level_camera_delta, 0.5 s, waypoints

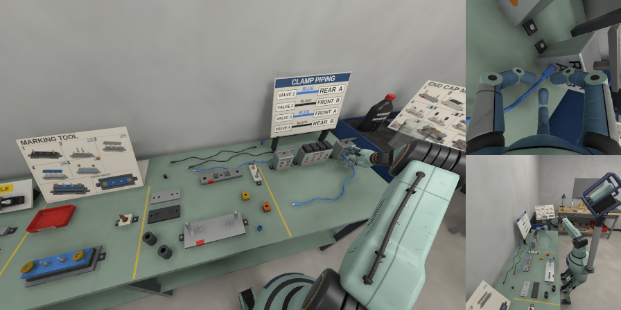R 636 626 600, -14 70 70, 76 -37 53, 24, tips 0 -20 133, 18 10 132, -17 10 133. Base. Head -15 45. Camera 673, 0 71 71, 100 0 0

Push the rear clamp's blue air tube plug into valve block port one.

R461464439487481495509t500496500i503502500m496502500 B500500500
